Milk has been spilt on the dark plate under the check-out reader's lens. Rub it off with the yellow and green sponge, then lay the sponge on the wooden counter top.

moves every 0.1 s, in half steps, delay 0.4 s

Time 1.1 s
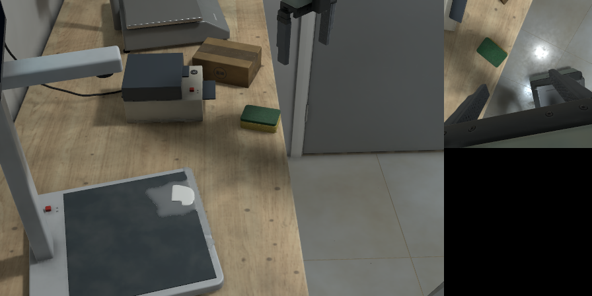C541 R537661513500600501578500563110e561594504

hold
R500504500
R500514500e500514500
R500528500e500528500
R500542500e500538500
R500552500e500544500
R500558500e500544500
R500558500e500544500
R500554500e500542500
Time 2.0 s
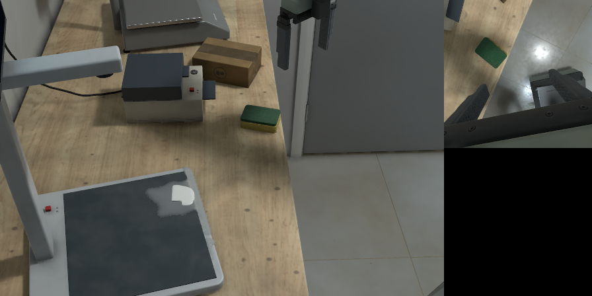C541 R537666513500600500578500563110e561597504

R500556500e500544500
R500554500e500542500
R500556500e500542500
R500554500e500542500
R500554500e500542500
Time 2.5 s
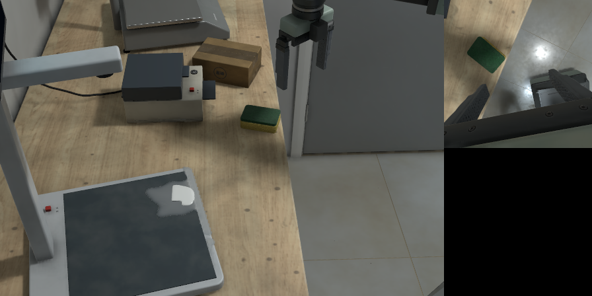C541 R537678513500600500578500563110e561610504

R500548500e500544500
R500534500e500534500
R500516500e500516500
hold
hold
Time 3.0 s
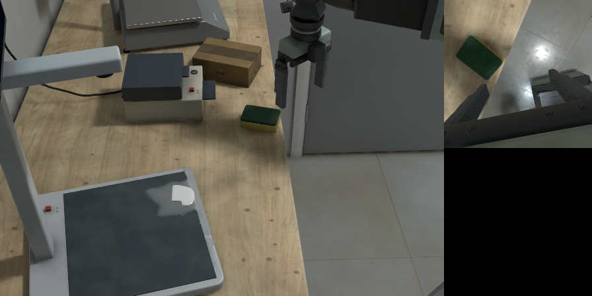C541 R537691513500600500578500563110e561622504

R496500500501498506500
R490500501504494512500
R483496501509488520500
R473490502512482529500
R461480501519474538500
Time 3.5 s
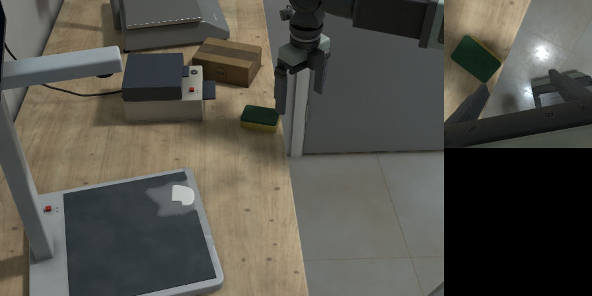C541 R537694514499600501578500563110e561627504

R451472499522468540468
R443476497522458528500
R440486498519454512500
R446496496516458501500
R460502496511468493500
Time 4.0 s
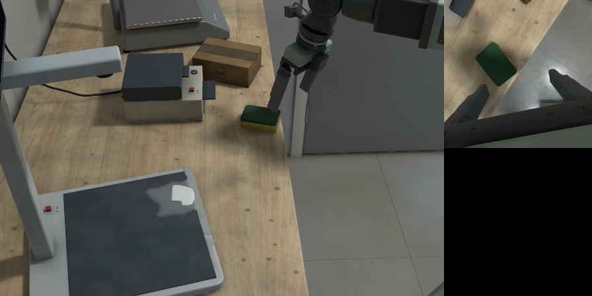C541 R531692514477597508567510574110e570627499

R473504497507478493500
R486502500504486498500
R493498500
hold
R500500500500500500500
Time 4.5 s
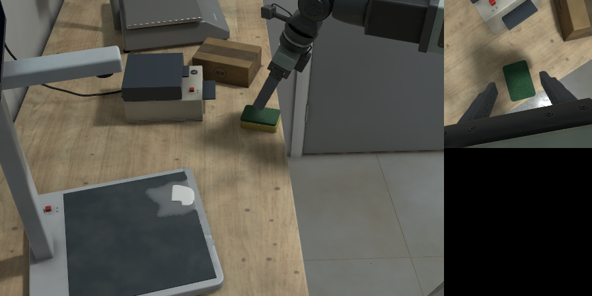C541 R515689512464593511532501595078e565627497

hold
hold
R500510500e500510500
R500526500e500526500
R500542500e497538501
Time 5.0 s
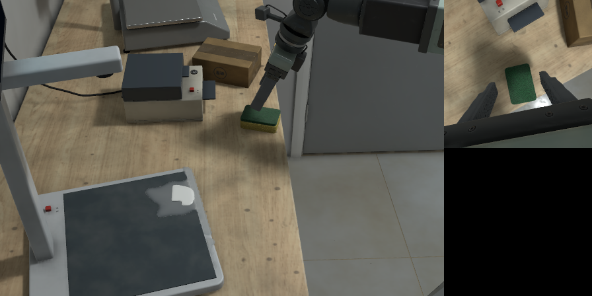C541 R514689512464593510527500596078e562627497

R500552500e494544501
R500554500e493544503
R500550500e497544501
R500540500e507542497
R500522500e506524499
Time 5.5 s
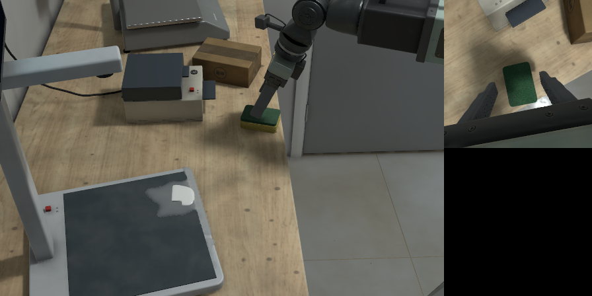C541 R514696512464593510527500596078e562632497

hold
hold
R500498500500500500460
R500500500500500500460
R500500500500500500460
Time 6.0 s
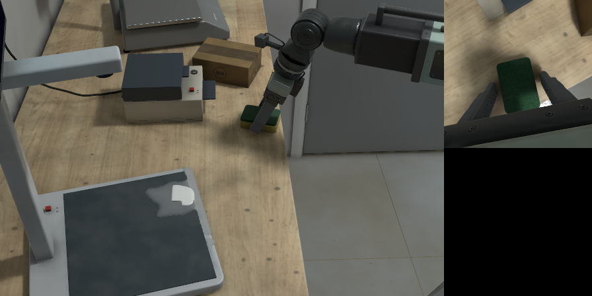C541 R514705512464593510527500596078e562643497

hold
hold
R500500500500500500473
hold
R500500500
